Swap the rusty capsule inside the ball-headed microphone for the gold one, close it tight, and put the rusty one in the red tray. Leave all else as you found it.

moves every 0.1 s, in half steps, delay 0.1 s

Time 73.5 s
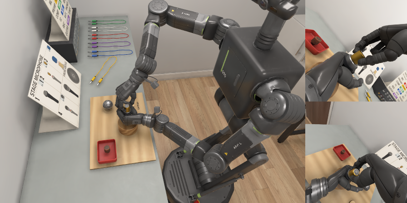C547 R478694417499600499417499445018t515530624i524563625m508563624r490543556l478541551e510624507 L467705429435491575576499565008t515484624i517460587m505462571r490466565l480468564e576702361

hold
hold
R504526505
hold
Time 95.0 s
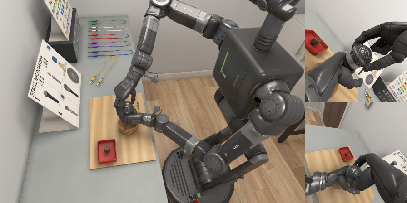C547 R478691418500600500430500429047t515515624i524577625m506577625r490542556l478542551e511612506 L467704430434492575575500566009t515484624i517459588m505462571r490466565l480468563e576703361

hold
hold
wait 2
R504500499500514500500
R504502499500532500500
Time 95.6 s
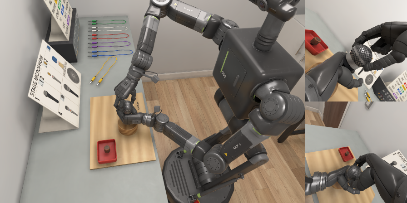C547 R478691418500600500428500431047t514515624i524577625m506577625r490542556l478542551e511612506 L467704430434492575575500566009t515484624i517459587m505462571r490466565l480468563e576703362

R504502499500556500500
R504502499500574500500
R503500497500594500500
R503500497502610499500e475504411
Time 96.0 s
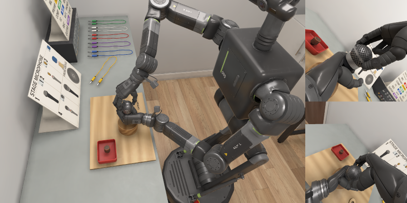C547 R478691418500600499407500463047t514515624i524577625m506577625r490542556l478542551e508615499 L467704430434492575575500566009t515484624i517459587m505462571r490466565l480468563e576703361

R503500497502616499500
R504500499502618501500
R504502499502620501500t503523496i498489499m501490498r500501500
R502500499502620499500
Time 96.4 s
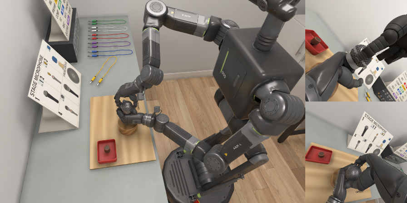C547 R478691418500600499409500540047t514515624i524577625m506577625r490542556l478542551e505617480 L467704429434492575575499566009t515484624i517459587m505462571r490466565l480468563e576703361

R502500499502620499500e499528415
R504502501502620499500e506510415
R504502499502622499500e511498419 Li500499499
R504500499500620500500e512496428 Li500498499
